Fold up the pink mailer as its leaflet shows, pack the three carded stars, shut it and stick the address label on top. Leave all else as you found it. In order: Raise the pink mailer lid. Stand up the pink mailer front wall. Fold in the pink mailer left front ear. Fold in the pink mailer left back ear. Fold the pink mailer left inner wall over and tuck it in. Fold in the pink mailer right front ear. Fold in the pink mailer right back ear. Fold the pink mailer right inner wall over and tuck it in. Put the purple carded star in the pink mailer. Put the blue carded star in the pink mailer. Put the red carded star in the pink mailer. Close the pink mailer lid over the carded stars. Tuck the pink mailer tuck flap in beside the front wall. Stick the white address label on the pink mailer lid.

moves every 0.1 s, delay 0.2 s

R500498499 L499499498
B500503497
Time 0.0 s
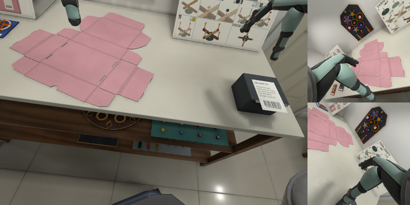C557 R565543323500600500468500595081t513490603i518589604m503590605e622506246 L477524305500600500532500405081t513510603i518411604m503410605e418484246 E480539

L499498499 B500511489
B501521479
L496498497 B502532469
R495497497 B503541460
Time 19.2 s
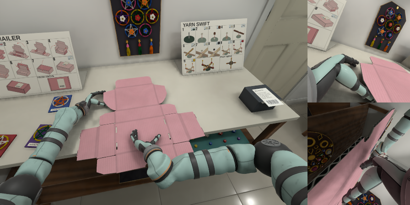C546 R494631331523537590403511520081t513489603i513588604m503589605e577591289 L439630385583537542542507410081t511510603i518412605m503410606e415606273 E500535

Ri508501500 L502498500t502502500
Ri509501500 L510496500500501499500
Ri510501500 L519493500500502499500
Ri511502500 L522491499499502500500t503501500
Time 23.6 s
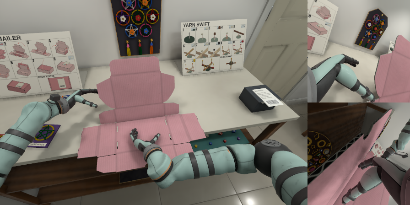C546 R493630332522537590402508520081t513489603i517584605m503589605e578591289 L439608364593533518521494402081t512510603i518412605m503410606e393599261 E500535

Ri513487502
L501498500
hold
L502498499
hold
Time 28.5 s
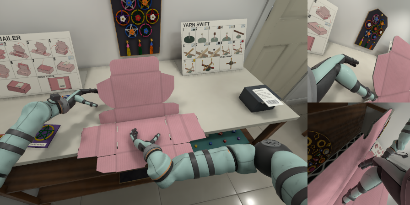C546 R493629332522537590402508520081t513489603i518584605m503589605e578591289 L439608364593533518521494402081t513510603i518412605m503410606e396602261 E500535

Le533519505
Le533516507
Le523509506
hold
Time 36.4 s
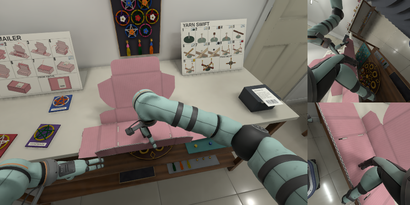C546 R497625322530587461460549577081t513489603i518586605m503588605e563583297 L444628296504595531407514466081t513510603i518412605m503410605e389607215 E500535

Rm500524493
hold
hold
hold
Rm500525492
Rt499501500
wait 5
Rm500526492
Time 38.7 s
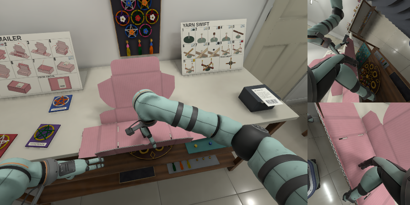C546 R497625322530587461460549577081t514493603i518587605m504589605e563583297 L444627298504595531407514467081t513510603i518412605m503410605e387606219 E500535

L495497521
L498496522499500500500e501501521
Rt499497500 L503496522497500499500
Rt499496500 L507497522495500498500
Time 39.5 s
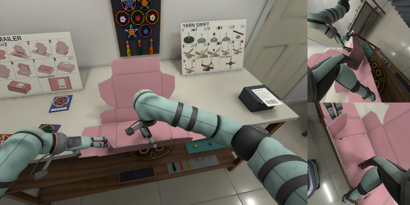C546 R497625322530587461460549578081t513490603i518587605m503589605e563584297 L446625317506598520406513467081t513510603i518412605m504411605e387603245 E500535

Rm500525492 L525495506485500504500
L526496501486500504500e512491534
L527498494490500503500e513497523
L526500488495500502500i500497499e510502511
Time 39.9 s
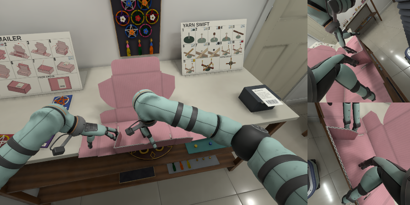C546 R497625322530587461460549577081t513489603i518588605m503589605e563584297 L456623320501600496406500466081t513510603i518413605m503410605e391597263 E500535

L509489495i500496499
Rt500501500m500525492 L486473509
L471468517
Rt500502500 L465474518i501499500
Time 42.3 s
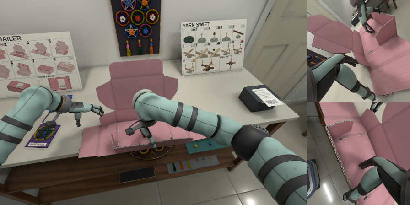C546 R497625322530587461460549577081t513493603i518588605m503589605e563583297 L436620342500600508413504450081t513510603i518412604m503410605e389595263 E500535

L530503484508500505500
L534506490507500504500i500499499
L534508498505500503500e519516506
L533509507i501499500e524514513
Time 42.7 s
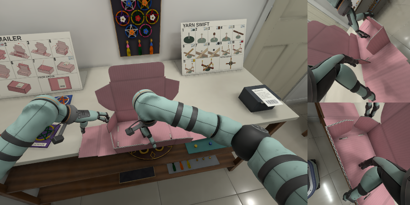C546 R497625322530587461460549577081t513494603i518588605m503589605e563584297 L444620335494598519413504450081t513510603i517411604m503410605e390599259 E500535

Rm501524493 L529511515m501499500
L523513520i500500501
L507505508
Rm501524492 L487491489
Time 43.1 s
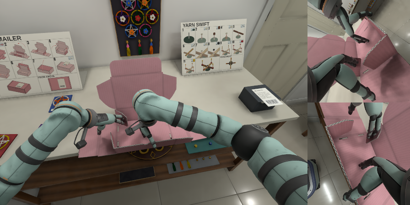C546 R497625322530587461460549577081t513494603i518588605m504589605e563583297 L459625339491597523413504450081t513510603i518410604m503411605e401605265 E500535

Rm500524492 L472485482m500499500
Rt499501501 L466485487
Rm500524492 L464485495e478487487
L464483501e481486491
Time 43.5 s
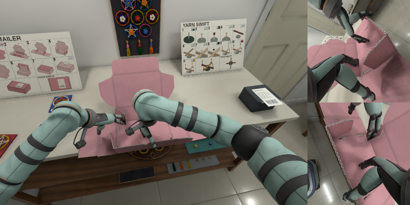C546 R497625322530587461460548578081t514494603i518588605m504589605e563583297 L453622335491597524413504450081t513510603i518411604m504410605e393601259 E500535

L475487503
Rt500502500 L490495502
hold
Rm500525492
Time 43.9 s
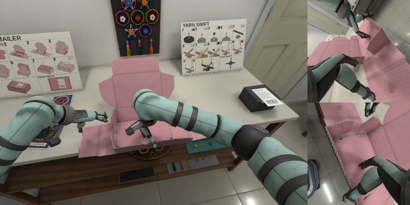C546 R497624322530587461460549577081t513492603i518588605m503589605e563583297 L440616335492597523413505451081t513510603i518411604m504410605e387597257 E500535

Rm500525491
Rt500502500
hold
L500501501
hold
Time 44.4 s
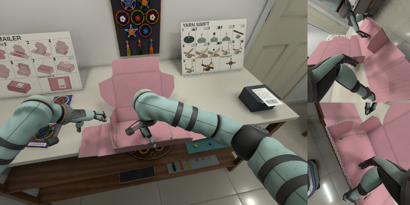C546 R497625322530587461460549577081t513494603i518588605m503589605e563583297 L440616335492597523413504451081t513510603i518411604m504410605e387597257 E500535

L500500501
hold
hold
hold
hold
hold
hold
Rm500526491
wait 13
Le505506500
Le515517500
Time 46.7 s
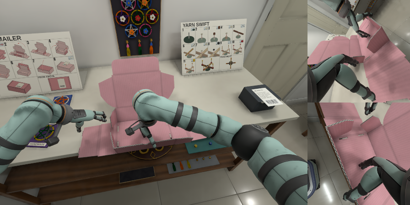C546 R497625322530587461460549578081t513494603i518588605m503589605e563583297 L440616335492597523413504451081t513510603i518411604m504410605e387597257 E500535

Le523524500
Le528525500
Le528522501
hold
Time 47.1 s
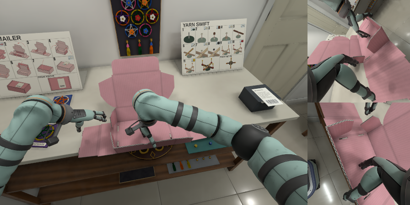C546 R497624322530587461460549578081t513494603i518588605m503589605e563583297 L440616335492597523413505451081t513510603i518411604m504410605e393603256 E500535

Le506504501
hold
hold
hold
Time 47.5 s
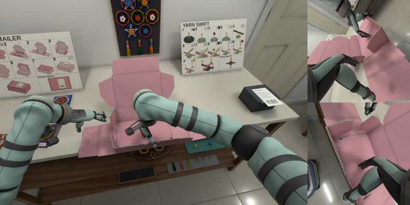C546 R497625322530587461460549577081t513494603i518588605m503589605e563583297 L440616335492597523413504450081t513510603i518411604m504410605e400609257 E500535

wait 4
L497504483503496495500
L493508465507491490500e505524446
L491510459508489489500e513526435
L491510459508489489500e519521433
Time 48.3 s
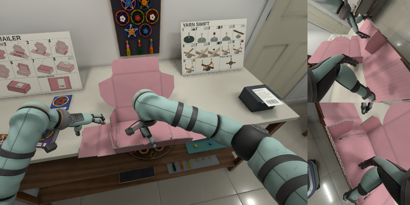C546 R497624322530587461460549577081t513494603i518588605m504589605e563583297 L439618327497596528417513445081t513510603i518411604m504410605e401614245 E500535

L491510460508489489500e525516431
R502507500497498499500 L491511460507489489500e531510431
R504507501497493499500 L492511460507490489500e536503432
R505507501498488499500 L492511462507490489500
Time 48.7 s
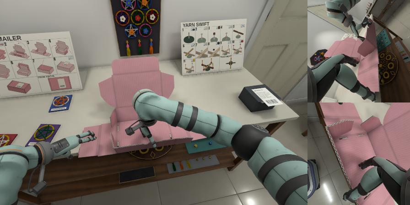C546 R497624322530587461459549577081t513494603i518588605m503589605e563584297 L435623310508591540432534435081t513510603i518411604m504410605e412622214 E500535

R505507502498485499500m501526491 L493515467507489489500e532488441
R505507502497484499500 L495520474508489489500e523482448
R505508502497484499500 L496528484508490489500e516483462
R505508502497485498500m502522492 L497534492508490489500e512488476
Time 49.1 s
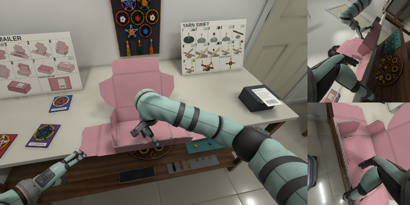C546 R498624323536587468446548569081t514494603i518588605m503592605e563584297 L432628296515585551448550431081t513510603i518411604m504410605e423619194 E500535

R503508502497491498500m503519493 L498539498508489489500e512495488
L498540503507489489500e515503499
Rm504514495 L499534510506491491500e515509510
Rm505512496 L501523517505493493500e512511516
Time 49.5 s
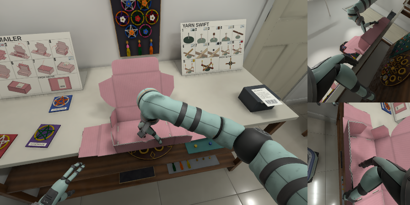C546 R499624324540588475435547560081t514494603i518588605m501598603e564585296 L431643293519575564469566432081t513510603i518411604m504410605e430614182 E500535

Rt498501501m505508498 L503508523502496496500e501510518
Rm505505500 L503493526e487507516
Rm505501501 L499478518499501501500e473499506
Rm505499502 L497468507498503501500
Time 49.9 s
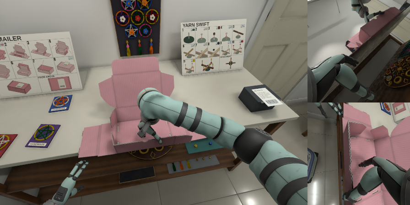C546 R499624324540588475435546560081t514493603i518588605m502602601e565586296 L432650303520569569482572433081t513510603i518411604m504410605e432619189 E500535

Rt498503500m505497502 L498464502495507497500
Rm505494503 L500464503492511494500
Rm505492504 L501470506490511491500m498495499e445482515
R503509497m505490504 L503476507488509490500e459485519
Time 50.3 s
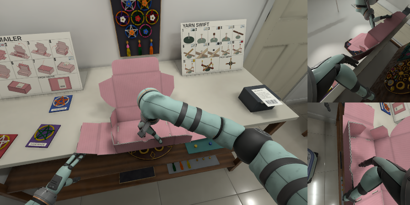C546 R499624325540588475435546560081t513493603i518588605m502602602e565586296 L431636304529573562477568430081t513510603i518411604m504411606e409612190 E500535

Rm505488504 L504478507488508489500
Rm505486505 L504479507488507489500
Rm505484505 L504482509487505489500m501501500
Rm505483506 L505483511487504488500
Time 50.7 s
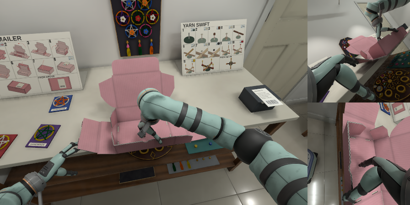C546 R499625325540589475435546561081t514492603i518588605m503600602e565586296 L433627307548576543478558421081t513510603i517411604m503409605e393606199 E500535

Rm504483505 L505484512488503487500
Rt497504501m503486503 L505485512488502487500i501498499
R504507498496499497500 L506486513488502488500
Rm501496501 L506486513488503488500i501497499
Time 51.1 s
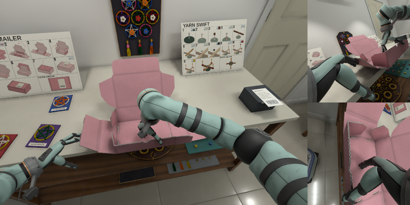C546 R499625324540588474435547560081t513492603i518588605m507583607e565586295 L435620311564572525484545412081t513510603i517413605m504410605e384601210 E500535

Rt498504501m498506499 L506487515488501487500
Rm497508498 L506488517488498488500i501497499
Rm497508498 L507488517488496488500
Ri501500500m498507498 L507488518488496488500
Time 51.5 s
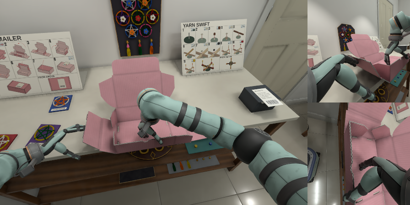C546 R499625324541587473435548559081t512492603i517589604m506583607e565586296 L438615317577562512490530405081t513510603i517411604m504410605e380597221 E500535

Rt499502500i502500500m498507498 L506489519488496488500i502498499
Rm498508498 L507491519488495488500
L508494521487495490500i501500499
Rm498508499 L509497525485495492500i501502501
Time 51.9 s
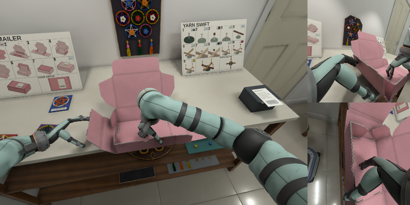C546 R499625324541587473435548559081t512494603i517589604m504586605e565586295 L441610325587548507501512401081t513510603i518410603m504410605e378594231 E500535

Rt500501500i502500500 L510499527485496492500i500504501e502495532
Rm498509499 L510500527485496493500i500505502e505497532
Ri503500500 L511501527484495493500i500505501
Rm498510499 L511503526484496494500i499502501
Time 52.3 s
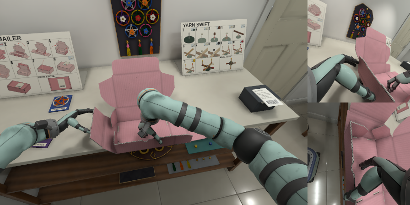C546 R499625324541587473435548559081t512494603i517589604m504587605e565585295 L445609337593538502507488401081t513511603i518413604m504410605e378591244 E500535

Rm498511499 L512506521484499495500i499497500
Rt500501500 L513509517484503497500i499495499
Rm498512499 L513511515483504497500
Rt501500500 L514511514483505498500
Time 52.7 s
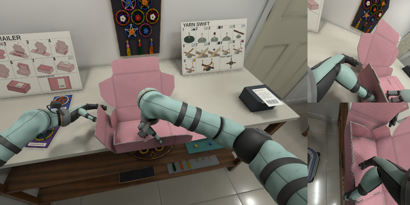C546 R499625323541587473435548559080t513495603i518588605m503587605e565585295 L450612346595530494506463407081t512511603i518412605m504410605e383590258 E500535

Rm499513499 L518510512487509499500t501498501
Ri500503498 L521507507491511499500
Ri499503499m499514498 L517501496
Rm499515498 L512496486500499501500
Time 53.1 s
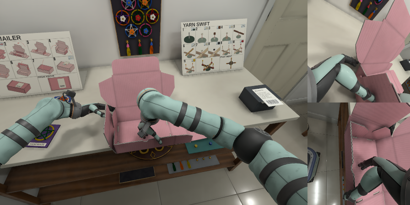C546 R499625323541587474435548559080t514494603i520586605m503587605e565585295 L456616350595524479495446416081t512512603i517411604m504410605e389589268 E500535

Ri499503499 L511491481502494501500t501498500
Rm499516497 L512489482504490500500t501498500
Rm499516497 L515494489504487500500
Ri499502499m499517496 L519502495504486501500m500503501
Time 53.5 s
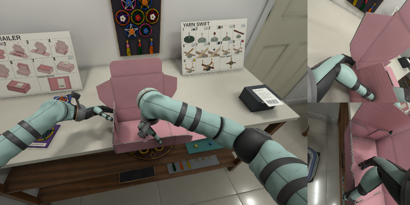C546 R499625323541587474435548559081t514494603i518588605m503587606e565585295 L462614344596525484500447416081t513509603i517410604m504408605e386588265 E500535

Rt499501500 L518511498504489503500
Rm500518496 L514515500504493504500m499504501
Ri500501499m500518496 L508511500503496503500m499504501
Rm500519496 Lt498498500i500501501
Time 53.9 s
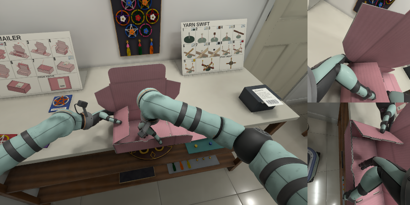C546 R499625323541587474435548559080t514495603i517588605m503587605e565585295 L468617343596529501515452414081t515509603i518410604m504410605e386590263 E500535

hold
L502501500t497496500
Rm499520495 Li500503501
hold
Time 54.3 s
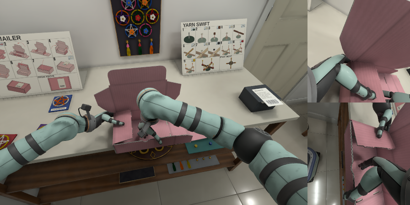C546 R499625324541587474435548559079t514495603i517586605m503587605e565585295 L468618343596529502517453413081t515509603i518410604m503411606e386591263 E500535

Rm499521495 Lt497497501
Lm499500500
Rm499522494 Lt496497501
Rt498500500
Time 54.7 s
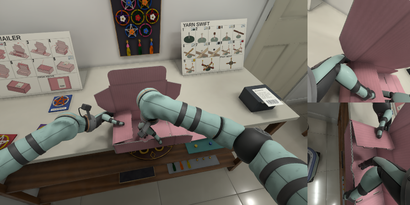C546 R499625323541587474435548559079t514495603i517586605m503587605e565585295 L469618343596529502517453413081t515508603i518411604m503412606e386590263 E500535

Rm499523494 Lm500500499
Lt496497500
Lm501500500
Rm500524493 Lm501499500
